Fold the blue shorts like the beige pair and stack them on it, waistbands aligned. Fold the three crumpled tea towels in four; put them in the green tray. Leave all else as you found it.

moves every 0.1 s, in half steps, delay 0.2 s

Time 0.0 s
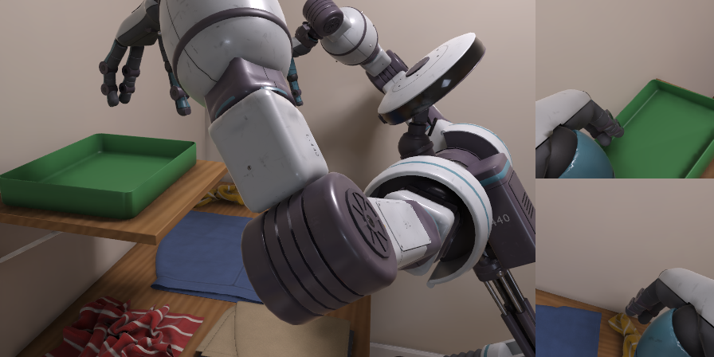C518 R509549576500600500414500552119t521486652i530630654m506630655e602536644 L454528443499600500585501448119t521514652i530370654m506370654e516546350

hold
B497498503
B490493510
B481486519
B472478529
B465472537
B459467543
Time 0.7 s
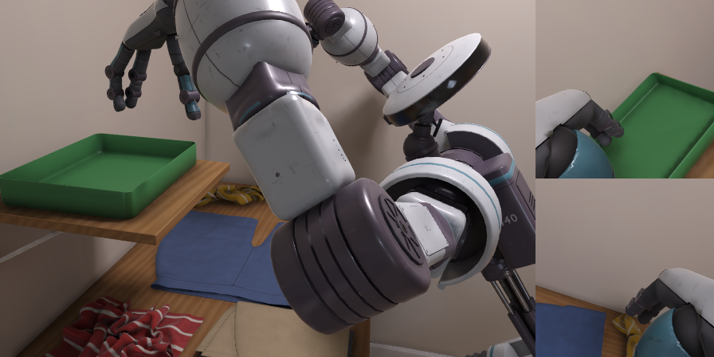C518 R509550574501600500413501549119t521486652i530630654m506630655e602536644 L458529438500600500587500450119t521514652i530370654m506370654e524546347

B455465546
B454464548
B455464547
B458466544
B462470539
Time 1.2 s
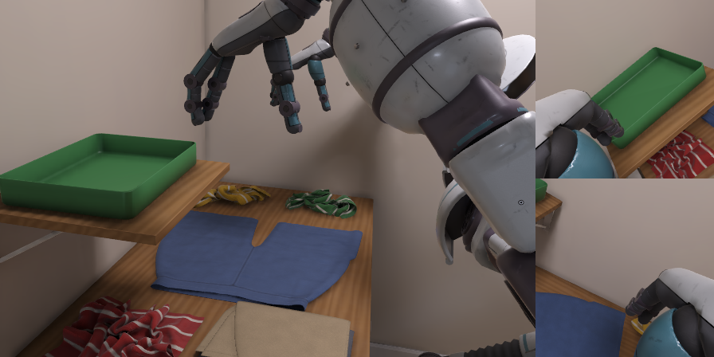C518 R526549557500600500406500533119t521486652i530630654m506630655e604536643 L499528415499600500594501466119t521514652i530370654m506370654e573546338

B469476533
B477482524
B486490515
hold
hold
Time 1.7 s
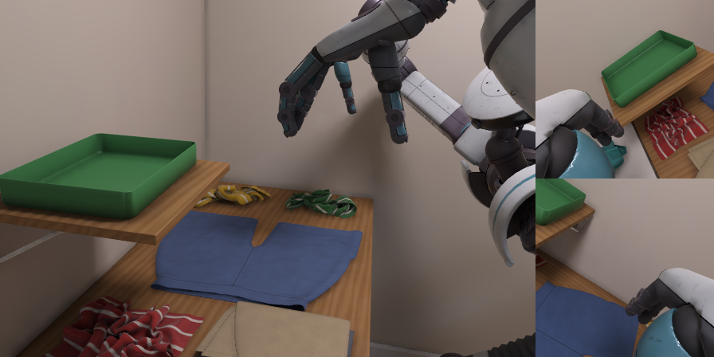C518 R540549549500600500402500522119t521486652i530630654m506630655e606536642 L530528404499600500597501478119t521514652i530370654m506370654e616546336

hold
hold
hold
hold
hold
